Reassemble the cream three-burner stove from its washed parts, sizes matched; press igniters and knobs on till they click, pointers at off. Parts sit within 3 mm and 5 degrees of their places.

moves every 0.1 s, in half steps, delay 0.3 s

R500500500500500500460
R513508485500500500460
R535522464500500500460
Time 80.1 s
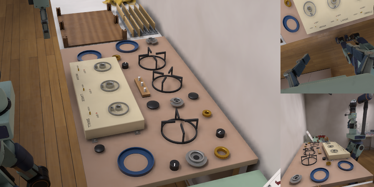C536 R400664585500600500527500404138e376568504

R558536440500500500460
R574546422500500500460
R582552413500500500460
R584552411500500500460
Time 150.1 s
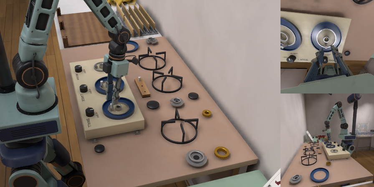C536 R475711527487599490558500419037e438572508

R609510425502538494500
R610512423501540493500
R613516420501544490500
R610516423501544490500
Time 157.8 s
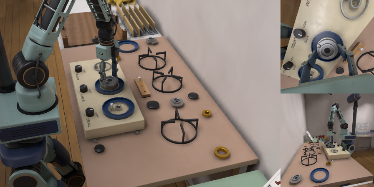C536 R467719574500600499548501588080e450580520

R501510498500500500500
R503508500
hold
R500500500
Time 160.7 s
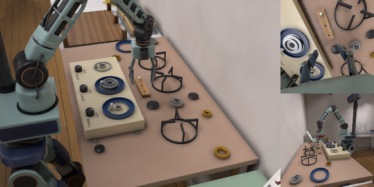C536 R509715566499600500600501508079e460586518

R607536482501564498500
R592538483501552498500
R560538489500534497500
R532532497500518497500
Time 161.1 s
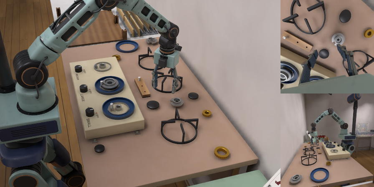C536 R534723561499600500586501449079e472599522

R513518501500506497500
R504506498
hold
hold
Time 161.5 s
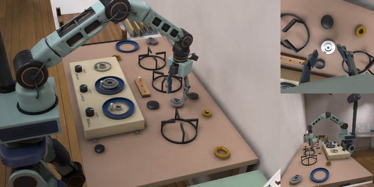C536 R546730559499600500572501431079e481611524

R498514499500500500500
R498530496
R500534494
R501528498
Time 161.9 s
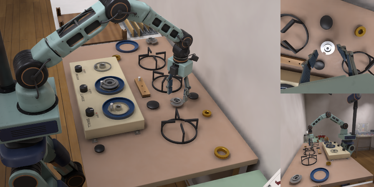C536 R546731559500600500572500431079e481611524

R500516500
hold
hold
R500500500500500500460
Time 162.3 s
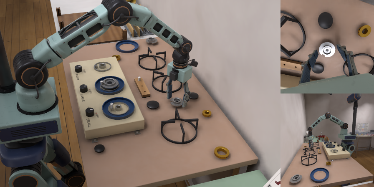C536 R546737558500600500572500431079e482615525

R500500500500500500460
R500500500500500500460
R500500500500500500460
R500500500500500500490
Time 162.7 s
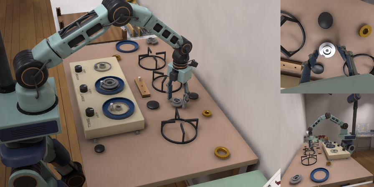C536 R546738558500600500572500431073e483615525

R500500500500500500490
R500500500500500500490
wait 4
R490482496
R477462490500498500500
R449448479500494500500
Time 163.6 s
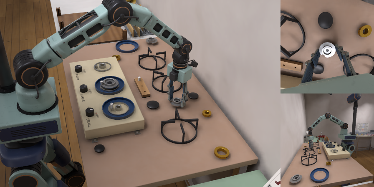C536 R546737558500600500572500431061e483615525

R423446467500490500500
R404444458500488500500
R392446453499486502500
R388448452497484503500
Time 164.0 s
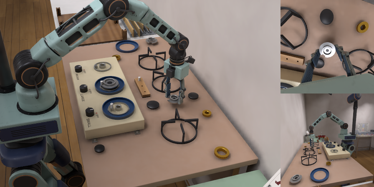C536 R540731556500600501574500432061e478606523

R386452453499482504500
R385456452499482504500
R388460452497484503500
R395468456499486502500
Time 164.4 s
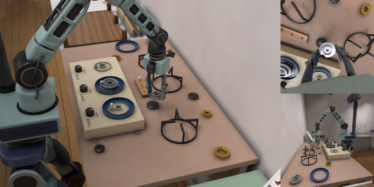C536 R518719546502600501580499440061e462586515

R405480459500490503500
R424496468499492504500
R445512478497494503500
R467526487499496502500
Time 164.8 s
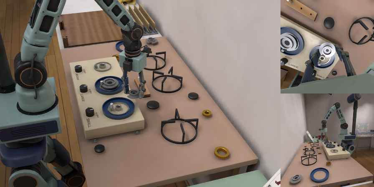C536 R494710536502600501587499451061e442573506

R483530493
R494520498
hold
R500500500
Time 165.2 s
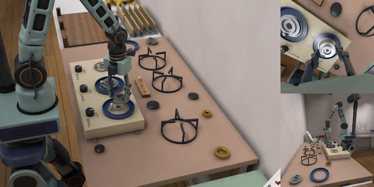C536 R481712531501600500589500455061e435570503

hold
hold
R500504500500498500500
R500508500
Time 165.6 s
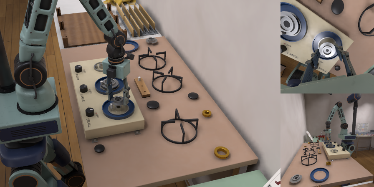C536 R480714530500600500589500455061e437571504

R500512500
R500512500
R500512500
R500510500
R500510500
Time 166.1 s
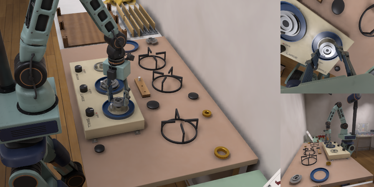C536 R480716530500600500590500456061e439572505

R500510500
R500512500
R500512500
R502510501
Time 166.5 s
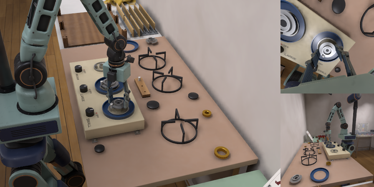C536 R480718530500600500590500456061e441573506

R502510501
hold
R500500500
hold
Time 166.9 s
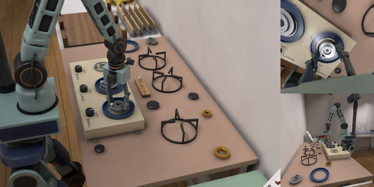C536 R480721530500600500590500456061e444574507

hold
hold
hold
hold
R500500500500500500514
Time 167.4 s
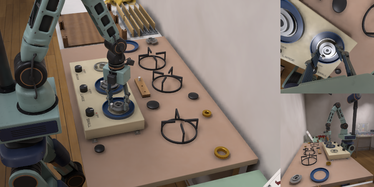C536 R480721530500600500590500456061e444574507

hold
hold
hold
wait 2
R504476501500500500479
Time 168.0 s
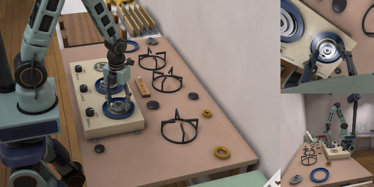C536 R480721530500600500590500456076e444574507

R513454501500502500500
R533454502500506500500
R557468505502510501500
R586482509503514500500
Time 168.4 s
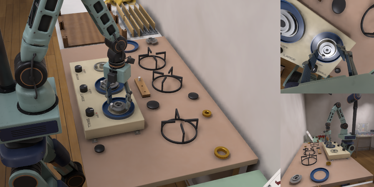C536 R481718531500600500590500456073e442573506

R604492509503518497500
R614504513503520497500
R623510512503524497500
R624516510503526497500
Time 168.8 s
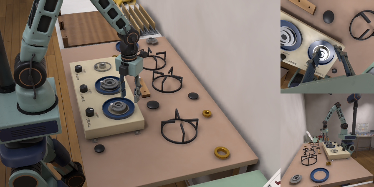C536 R495712532501600502585500448055e443573504

R625518512504526495500
R623520512504526495500
R624520513502526494500
R624522513502526494500
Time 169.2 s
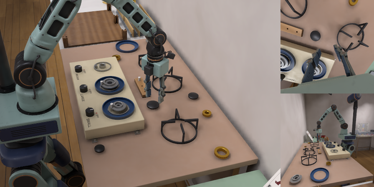C536 R522714535502600503575501433055e459582507

R624522513502526494500
R621528511502524494500
R618532511502520494500
R604538512502518494500
